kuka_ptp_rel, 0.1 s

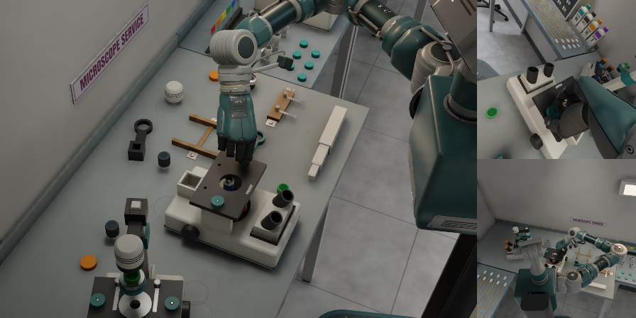R joints 86 60 -87 114 118 -66 -54, 416 -103 152, -1 1 -100, -21 98 1, 13, tips 19 27 124, 15 65 125, 7 45 69, -10 42 62, -21 40 56. Torso joints 640. Base. Camera 385 862 1186, 3 -68 -73, -99 -9 5

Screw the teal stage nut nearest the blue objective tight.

GRIP(15.3)
SET_thumb({thumb_x -5.5, thumb_y 0.6, thumb_z 0.1})
SET_index({index_x 5.1, index_y -0.6, index_z 0.3})
